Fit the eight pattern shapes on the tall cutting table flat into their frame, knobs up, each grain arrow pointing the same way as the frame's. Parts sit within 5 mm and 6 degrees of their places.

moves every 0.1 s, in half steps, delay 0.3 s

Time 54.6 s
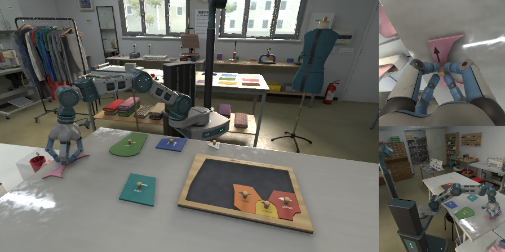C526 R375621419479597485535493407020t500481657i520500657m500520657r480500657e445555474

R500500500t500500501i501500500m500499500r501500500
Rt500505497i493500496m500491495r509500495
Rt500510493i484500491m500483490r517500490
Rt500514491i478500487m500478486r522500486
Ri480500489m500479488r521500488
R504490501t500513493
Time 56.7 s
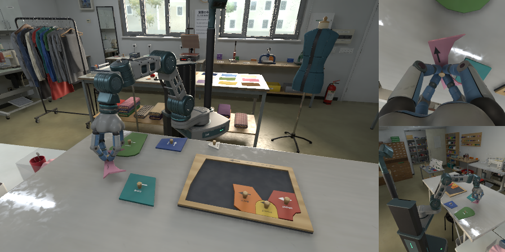C526 R431606402493597475581491442010t500486656i514500656m500515657r485500656e472535479

R615498458498462499500
R614498457498462499500
R614498457500462497500
R615500456500462497500
R614502457497462498500
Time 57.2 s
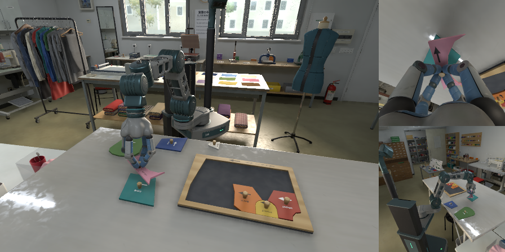C526 R461605391502596473596490473010t500486656i514500656m500515657r485500656e482534476

R615502458497462498500
R614504457497462498500
R611506458498464499500
R601510460498468499500
R588512465498472499500
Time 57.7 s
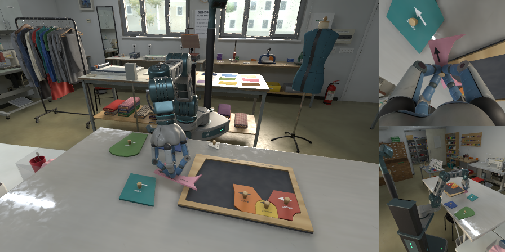C526 R491605380513596475599489507010t500486656i514500656m500515657r485500656e490536467

R569516471497478498500
R552522476497484498500
R536524482498490499500t500512494m500479488
R520522490
R506516495500498500500
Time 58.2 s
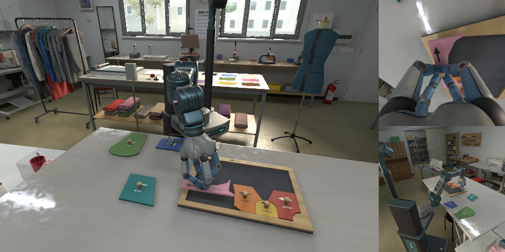C526 R514609370520596478594488532010t500486656i514500656m500515657r485500656e498543456

hold
hold
hold
hold
hold
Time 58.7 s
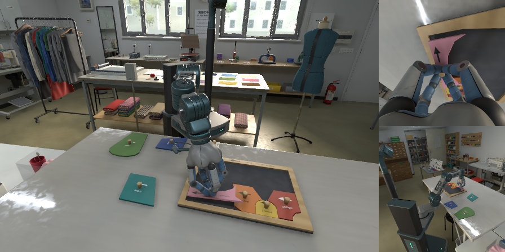C526 R518613368520596479593488536010t500486656i514500656m500515657r485500656e500545452

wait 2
R501512498504500501500
R501524498510500503500
R501528498
R498522499
R494510498
R491504496
R490500493
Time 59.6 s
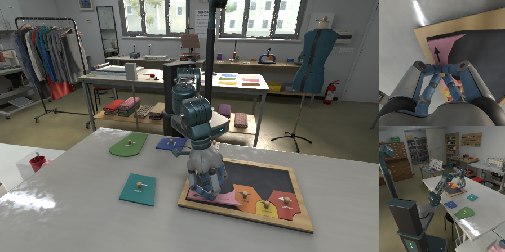C526 R518617368519597483593488535010t500486656i514500656m500515657r485500656e501548449

R491500496
R497502498500502503500
R498504499502502507500
R500506497502500507500
R500508497502500507500
